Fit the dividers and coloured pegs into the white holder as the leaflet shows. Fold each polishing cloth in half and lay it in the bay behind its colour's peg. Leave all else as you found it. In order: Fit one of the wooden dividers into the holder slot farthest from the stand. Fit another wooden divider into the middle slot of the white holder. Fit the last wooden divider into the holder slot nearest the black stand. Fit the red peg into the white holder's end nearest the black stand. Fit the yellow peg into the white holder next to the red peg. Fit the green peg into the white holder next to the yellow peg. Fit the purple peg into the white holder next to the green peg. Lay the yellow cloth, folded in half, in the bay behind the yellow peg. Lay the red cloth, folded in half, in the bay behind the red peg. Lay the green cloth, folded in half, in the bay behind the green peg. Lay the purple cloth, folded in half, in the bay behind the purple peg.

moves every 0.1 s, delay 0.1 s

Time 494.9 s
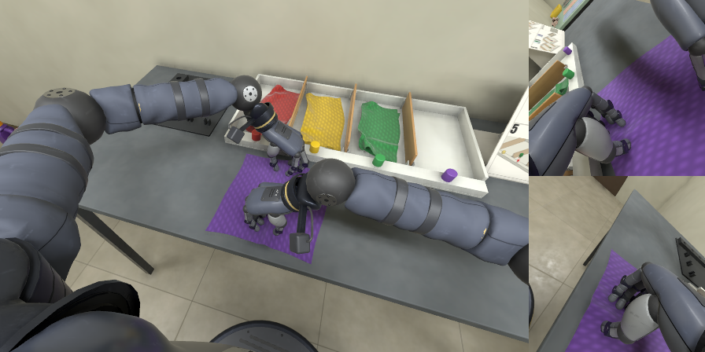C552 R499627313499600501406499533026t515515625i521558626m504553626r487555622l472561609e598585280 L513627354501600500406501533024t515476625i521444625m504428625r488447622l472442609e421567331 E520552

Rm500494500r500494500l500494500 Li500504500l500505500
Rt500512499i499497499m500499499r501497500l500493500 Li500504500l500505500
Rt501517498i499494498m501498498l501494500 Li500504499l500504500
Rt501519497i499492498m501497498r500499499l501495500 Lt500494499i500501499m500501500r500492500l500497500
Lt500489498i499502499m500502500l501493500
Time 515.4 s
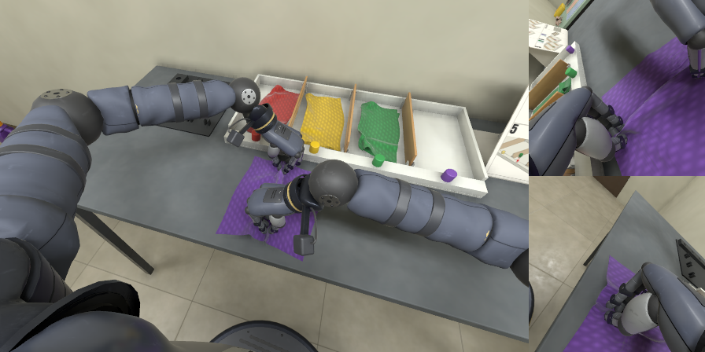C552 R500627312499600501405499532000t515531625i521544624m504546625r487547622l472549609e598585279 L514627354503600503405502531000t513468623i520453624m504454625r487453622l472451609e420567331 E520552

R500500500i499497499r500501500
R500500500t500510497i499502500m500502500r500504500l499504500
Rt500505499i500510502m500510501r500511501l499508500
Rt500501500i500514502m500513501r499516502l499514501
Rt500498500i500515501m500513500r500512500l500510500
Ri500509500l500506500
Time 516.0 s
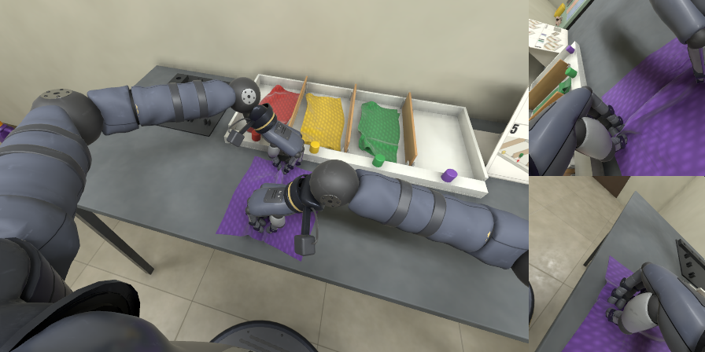C552 R500627312499600501405498532006t515534624i521556626m504556625r487559623l471559610e599585278 L514627354503600503405502531000t513468623i520453624m504454625r487453622l472451609e420567331 E520552

Rl501504499
Rm500501500
Rl501502500
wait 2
R499496500t500496500i500504500m500504500r500504500l500504500
R498492500t500495500m500505500r500505500l500505500
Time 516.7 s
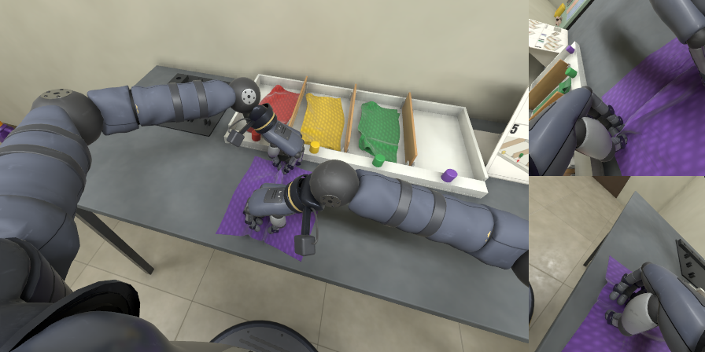C552 R500627312498600501405498532015t515532624i521562625m504562625r487562622l472564609e599585278 L514627354503600503405502531000t513468623i520453624m504454625r487453622l472451609e420567331 E520552

R497491501499500497500t500491500i500508500m500509500r500508500l500509500
R497493502498500494500t500496500i500504500m500504500r500504500l500504500
R497496502499500495500t500492500i500508500m500507500r500507500l500507500
R498499501t500495500i500505500
R500502500
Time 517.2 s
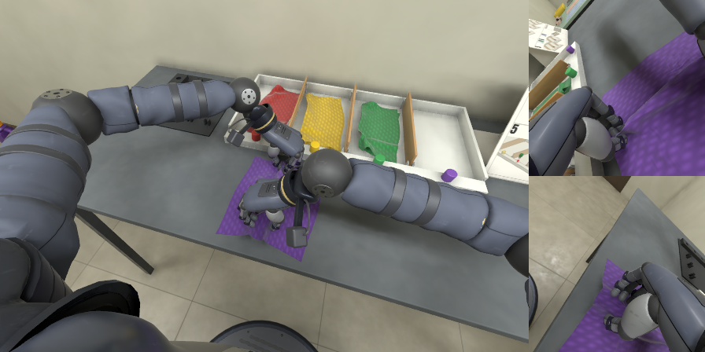C552 R499623312504600500405504532031t515524624i521570625m504570625r487570622l472573609e596582282 L514627354503600503405502531000t513468623i520453624m504454625r487453622l472451609e420567331 E520552

R500505500
R500507500
R500507500
R500507500e500500500
R500506500
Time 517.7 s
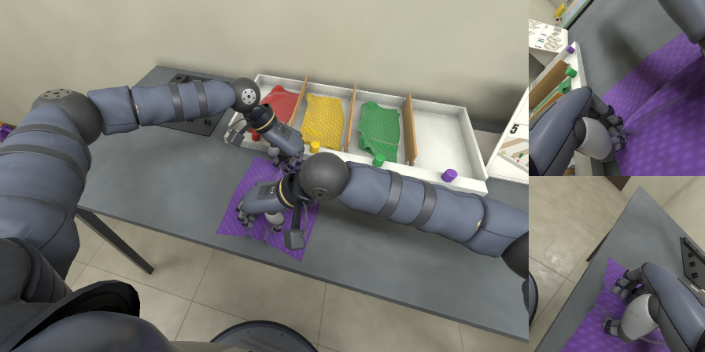C552 R499626312505600500405504532039t515520624i521574625m504574625r487574622l472576609e595583282 L514627354503600503405502531000t513468623i520453624m504454625r487453622l472451609e420567331 E520552

R500503501
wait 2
Ri500502500
hold
R501503500
Rt500505500i500497500m500496500r500494500l500496500
R502503500
R503503500m500496500r500494500l500496500
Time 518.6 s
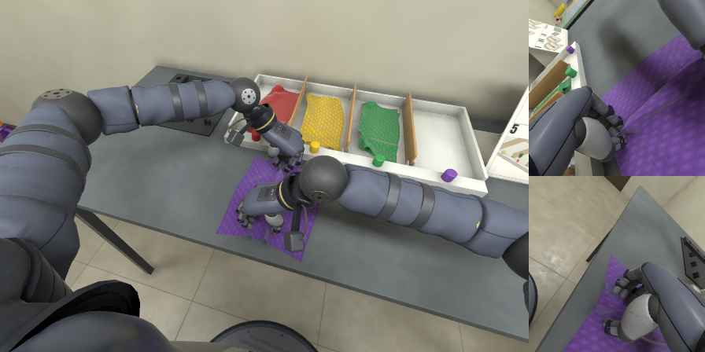C552 R498627312504600500405504532038t515520624i521573625m504573625r487573622l472576609e595583282 L514627354503600503405502531000t513468623i520453624m504454625r487453622l472451609e420567331 E520552

Rt500504500i500496500m500496500r500494500l500495500
R504503499i500501500m500496500r500494500l500495500
R504503499t500503500m500496500r500494500l500495500
R504504499499500499500t500503500m500496500r500494500l500495500
R504504499t500504500i499500500m500496500r500494500l500494500
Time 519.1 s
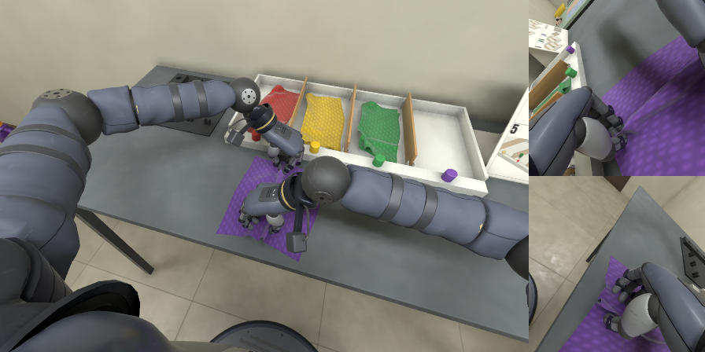C552 R499627312504600500405503532030t515526624i521575625m504567625r487563622l472568609e596583281 L514627354503600503405502531000t513468623i520453624m504454625r487453622l472451609e420567331 E520552

R504503500m500496500r500494500l500494500
R504504500t500504500i500500501m500496500r500494499l500494500
R504504500t500503500m500496500r500494499l500494500
R505504500t500504500m500495500r501494500l501494500
Rt500504500i500499499m500495500r501495500l501494500
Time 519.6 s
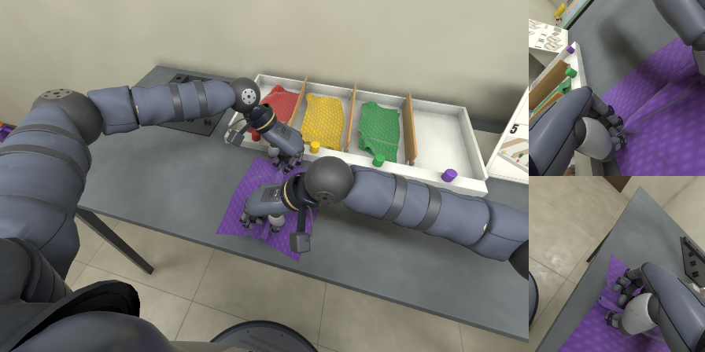C552 R500627312503600500405503531023t515531624i521579626m504561625r487554621l472559610e597583281 L514627354503600503405502531000t513468623i520453624m504454625r487453622l472451609e420567331 E520552

Rt500504500i500499499m500495500r500495500l500494500
Rt500504500m500495500r500496500l500494500
R502504500t500504500i499500500m500495500
Rt500504500m500495500
Rt500504500m500495500
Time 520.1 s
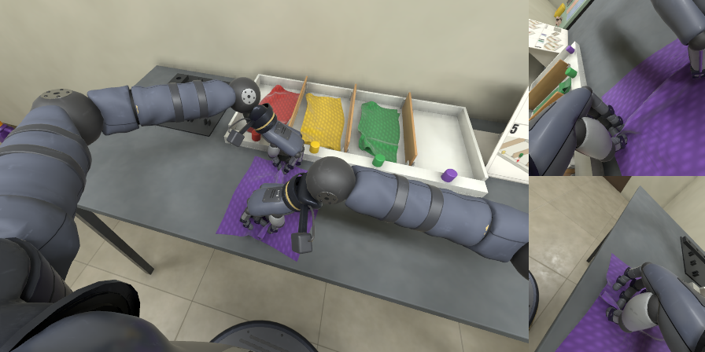C552 R501627312503600500405503531016t515536624i521581625m504554625r487547622l472550610e598583280 L514627354503600503405502531000t513468623i520453624m504454625r487453622l472451609e420567331 E520552

Rt500505500m500494500
Rt500506500m500498499
Rt500507499
Rt500507499m500497498r500502500
Rt500507497i500497500m500495498r500512500l500512500
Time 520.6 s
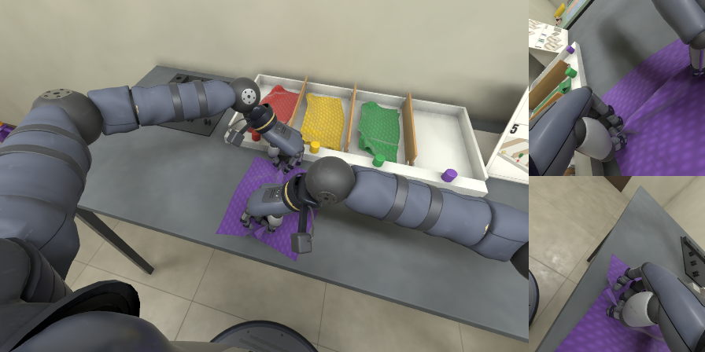C552 R501627312504600500405504531013t515539626i521581625m504552626r488547622l472550610e598583281 L514627354503600503405502531000t513468623i520453624m504454625r487453622l472451609e420567331 E520552

Rt501511496i500494500m501493498
Rt501513495i500493500
hold
hold
R499503500t499504498i500493500m500499498r500502500l500502500
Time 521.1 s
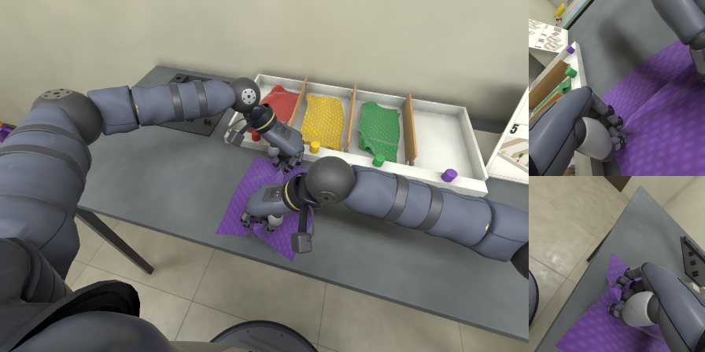C552 R501627312504600500405503531007t517543624i521580625m504551626r488559622l472561610e598583280 L514627354503600503405502531000t513468623i520453624m504454625r487453622l472451609e420567331 E520552

R497502501t498493500i500490500m500508499r500505500l500505500
R495502502t498484501i500488500m500515499r500508500l500507500
R494502502t498482501i500490500m500514499l500506500
R496502501i500491500m500510500
R497502501i500493499m500504500
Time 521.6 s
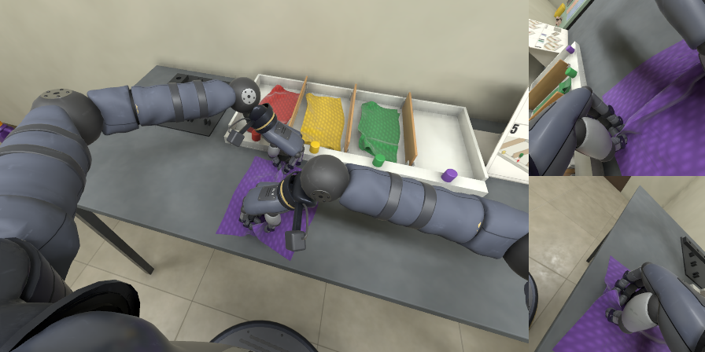C552 R498627313504600500405504532020t516532625i521570626m504563625r488566622l472568610e595583282 L514627354503600503405502531000t513468623i520453624m504454625r487453622l472451609e420567331 E520552

Rt500499500m500501500
Ri500496499
R501502500499500500500
R501503500499500501500
hold
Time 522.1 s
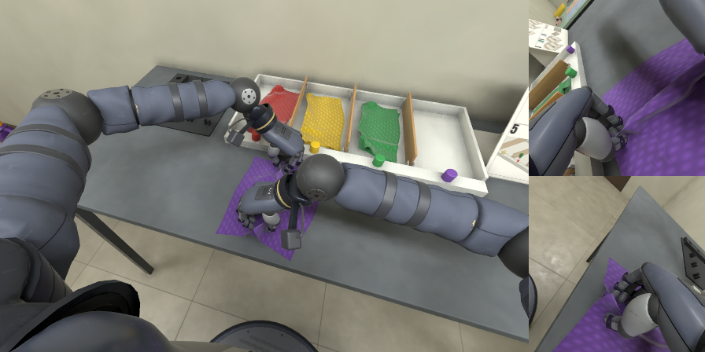C552 R497627313504600499405504532024t515527624i521566625m504567625r488567622l472569610e594583282 L514627354503600503405502531000t513468623i520453624m504454625r487453622l472451609e420567331 E520552

hold
R503503499t500502500i500497500m500497500r500498500l500498500
Rt500509498i500496499m500498500r500494500l500494500
R504503499t501518495i500490497m500496499
R504503499t502525491i500485495m500494498r500495500l500495500
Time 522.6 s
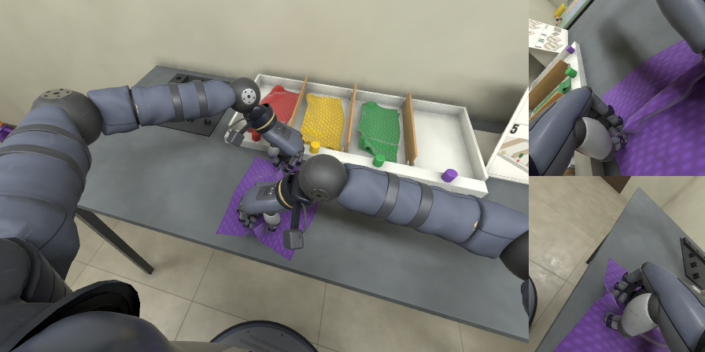C552 R498627313502600499405502532021t515529624i521566626m504565625r488565622l472567610e595584282 L514627354503600503405502531000t513468623i520453624m504454625r487453622l472451609e420567331 E520552

R504503499
R504503499t502513495r500498500
R503501499t502509496i499491497m500497499r500498500l500498500
R503501499t502510496i499490497
R503501499m500496499r500498500
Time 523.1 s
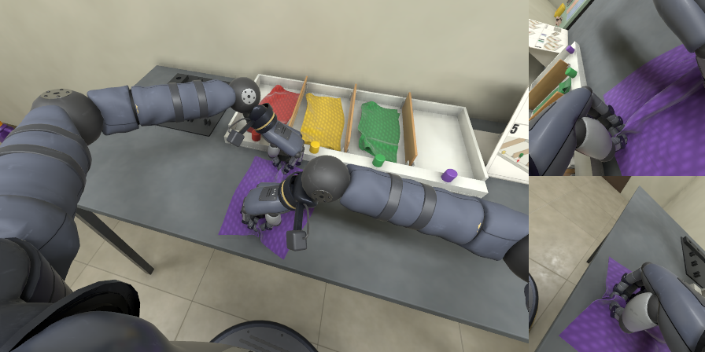C552 R499627312503600499405503532000t516545620i521560624m504561624r488560622l472562610e596584281 L514627354503600503405502531000t513468623i520453624m504454625r487453622l472451609e420567331 E520552

R503502499t502510496i500489497l501498500
Rt502511496m500496499r500498500
Ri499488497
Rt502512495i499488496m501495499r500498500l500499500
Ri499487496l500498500
Rt502513494m500494498r500498500
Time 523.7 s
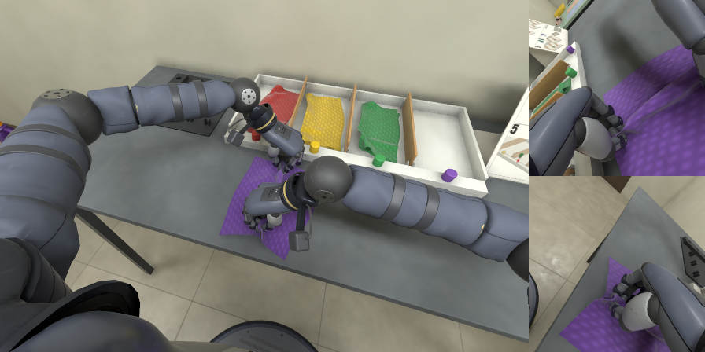C552 R500627312503600499405503532000t515545621i521559625m504560624r488556622l473559610e597584281 L514627354503600503405502531000t513468623i520453624m504454625r487453622l472451609e420567331 E520552

Ri499486495
Rm500495498 Lt503490498i500506498
R502502500t502512495i499488496l500499500 Lt503484495i499509496m500504497
Rt502511496i500488496 Lm501505497
R502501500t502510496 L500501500t503483495i499510496
Rm500496499r500499500
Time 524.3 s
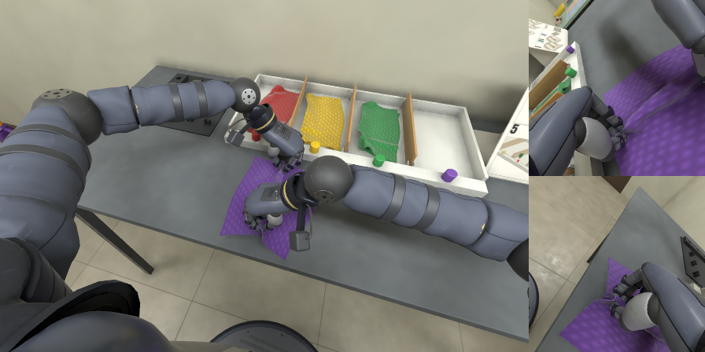C552 R500627312503600499405503532000t515545621i521559625m504559624r488555622l473556610e597583281 L514627354503600503405502531000t513468623i520453624m504454625r487453622l472451609e420567331 E520552

R501501500t501509496 L500500500
R501500499i499489497 Li497509496
L500499499
R500499500
Ri499489496m501496498l500499500 L500499500
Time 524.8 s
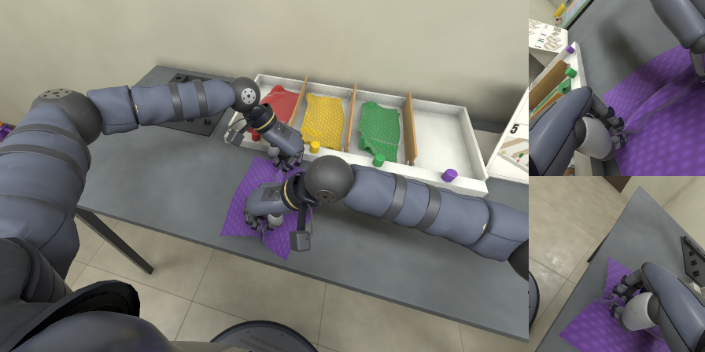C552 R500627312503600499405503532000t515544621i521559626m504559625r488554622l473556610e597583280 L513627354503600502405502531000t514467624i521454624m505453625r487453622l472451609e420567331 E520552

R500499500t502510496r500499500 L500498501
R500497500 L500497500
R500495500 L500495500
R500493500 L500493500
R500491500 L500490499
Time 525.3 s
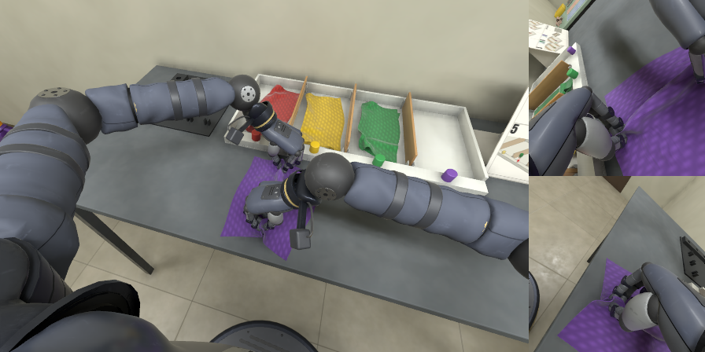C552 R500625312503600499405503532000t515544621i520558625m505559625r488553622l473555610e597583281 L513625354503600502405502531000t513467624i521454624m505453625r487453622l472451609e419567331 E520552

R500488500 L500487499
R500486500 L500484499
R500484500 L500482499e498488501
R500482500 L500480500
R500480500 L500478500
